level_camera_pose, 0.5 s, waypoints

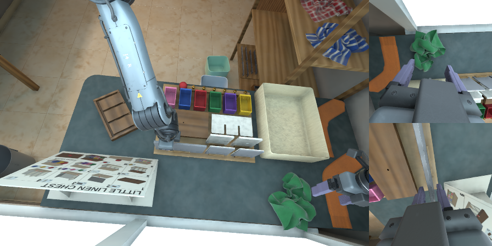R -21 680 190, 0 100 0, -7 0 -100, 32. L 509 574 -5, -8 97 -24, -96 0 29, 80. Base. Camera 796, 6 92 38, 100 -7 0
R495670298500600500493500400032 L627644249492597476404500529080 B500500500

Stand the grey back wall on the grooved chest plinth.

R495670297500600500493500400000
